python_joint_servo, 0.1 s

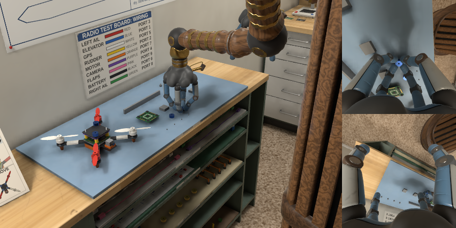R joints 70 46 -89 105 47 -101 -60, 602 -353 1061, 0 0 -100, 0 100 0, 195, tips 0 -110 179, 109 0 179, 0 109 179, -109 0 179. L joints -68 41 85 73 -42 -80 38, 634 -5 891, 0 0 -100, -72 -70 1, 17, tips 0 18 178, 19 1 179, 0 -19 179, -18 1 179. Torso joints 631. Base. Camera -449 736 1598, 73 -47 -49, -55 -83 -3
right.servo_j([1.230, 0.796, -1.558, 1.831, 0.813, -1.760, -1.051])
right.gripper.move(0.195)
right.move_thumb(0.000, -0.110, 0.179)
right.move_index(0.109, 0.000, 0.179)
right.move_middle(0.000, 0.109, 0.179)
right.move_ring(-0.109, 0.000, 0.179)
left.servo_j([-1.191, 0.722, 1.484, 1.270, -0.727, -1.404, 0.655])
left.gripper.move(0.017)
left.move_thumb(0.000, 0.018, 0.178)
left.move_index(0.019, 0.001, 0.179)
left.move_middle(0.000, -0.019, 0.179)
left.move_ring(-0.018, 0.001, 0.179)
torso.move(0.631)
base.move(0.000, 0.000, 0.000)

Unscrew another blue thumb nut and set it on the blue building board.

left.servo_j([-1.195, 0.720, 1.486, 1.274, -0.723, -1.401, 0.653])
left.gripper.move(0.020)
left.move_thumb(0.000, 0.020, 0.178)
left.move_index(0.021, 0.001, 0.179)
left.move_middle(0.000, -0.021, 0.179)
left.move_ring(-0.019, 0.001, 0.179)
